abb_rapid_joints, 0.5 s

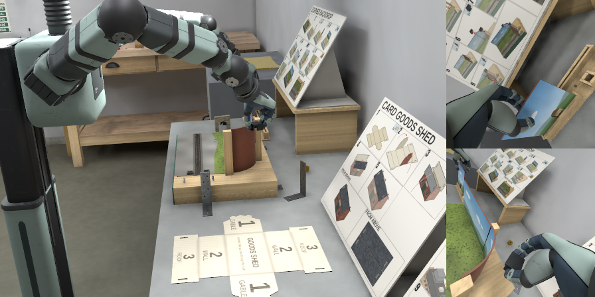R joints 131 39 36 103 17 -13 -39, 545 -143 190, -13 29 -95, 91 42 0, 26, tips 13 17 104, 20 56 105, 5 56 105, -9 37 47. L joints 115 61 57 83 49 9 -73, 582 444 142, -1 18 -98, -100 0 1, 20, tips 12 -23 104, 20 -55 105, 5 -56 105, -8 -33 55. Torso joints 783. Base. Camera 405 -1374 590, 4 94 -35, 100 -6 -5
T_ROB_R: MoveAbsJ [131.3,39.1,35.7,102.6,16.9,-13.4,-39.0], vmax, fine, tool0;
T_ROB_R: g_MoveTo 25.7;
T_ROB_R: Set_thumb [13.1,17.3,104.5];
T_ROB_R: Set_index [19.5,55.6,105.4];
T_ROB_R: Set_middle [5.3,55.6,105.2];
T_ROB_R: Set_ring [-8.6,36.6,46.8];
T_ROB_L: MoveAbsJ [115.0,61.3,56.9,83.0,49.2,8.7,-72.8], vmax, fine, tool0;
T_ROB_L: g_MoveTo 19.5;
T_ROB_L: Set_thumb [12.5,-23.4,104.2];
T_ROB_L: Set_index [19.9,-55.1,104.9];
T_ROB_L: Set_middle [5.4,-56.0,105.1];
T_ROB_L: Set_ring [-8.2,-33.4,55.2];
Set_torso [782.6];
Set_base [0.0,0.0,0.0];

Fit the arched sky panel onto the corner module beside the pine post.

T_ROB_R: MoveAbsJ [131.3,39.0,35.7,102.5,16.9,-13.4,-39.0], vmax, fine, tool0;
T_ROB_R: g_MoveTo 10.6;
T_ROB_R: Set_thumb [14.2,26.4,102.4];
T_ROB_R: Set_index [18.7,51.4,104.5];
T_ROB_R: Set_middle [5.4,51.6,103.8];
T_ROB_R: Set_ring [-8.6,36.7,46.9];
T_ROB_L: MoveAbsJ [115.2,61.3,56.9,83.2,49.4,8.8,-72.7], vmax, fine, tool0;
T_ROB_L: g_MoveTo 19.6;
T_ROB_L: Set_thumb [12.6,-23.3,104.2];
T_ROB_L: Set_middle [5.4,-56.0,105.0];
T_ROB_L: Set_ring [-8.2,-33.4,55.3];
